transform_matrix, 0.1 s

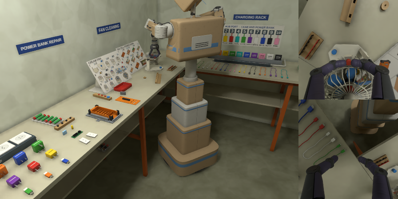R 310 -280 1047, 0 0 -100, 1 100 0, 52, tips 0 -35 146, 0 34 147. L 480 114 992, 0 1 -100, 17 98 1, 10, tips 0 14 129, 0 -12 130. Base. Camera -1416 1047 1587, 81 -36 -46, -43 -90 -4
right matrix: -1.000 0.010 -0.002 0.310 0.010 1.000 -0.002 -0.280 0.001 -0.002 -1.000 1.047; gripper: 0.052; thumb: 0.000 -0.035 0.146; index: 0.000 0.034 0.147
left matrix: -0.985 0.174 -0.002 0.480 0.174 0.985 0.009 0.114 0.003 0.008 -1.000 0.992; gripper: 0.010; thumb: 0.000 0.014 0.129; index: 0.000 -0.012 0.130
base: 0.000 0.000 0.000

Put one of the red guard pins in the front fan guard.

right matrix: -1.000 0.010 -0.002 0.310 0.010 1.000 -0.002 -0.280 0.002 -0.002 -1.000 1.047; thumb: 0.000 -0.034 0.146
left matrix: -0.985 0.173 -0.002 0.480 0.173 0.985 0.009 0.115 0.003 0.008 -1.000 0.986; gripper: 0.000; thumb: 0.000 0.011 0.128; index: 0.000 -0.007 0.128
